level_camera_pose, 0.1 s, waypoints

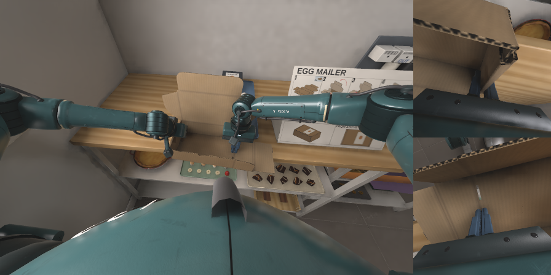R 113 500 358, -2 100 -7, -99 0 17, 2. L -119 471 424, 11 81 57, -98 1 18, 9. Base. Head 6 50. Camera 1355, 0 76 64, 100 0 0
R528625340498600493401500517002 L470618356511581557402501518009 B500500500 E500500

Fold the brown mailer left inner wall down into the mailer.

R529630338498599488401499516000 L470621356509582556401500516008 E503499
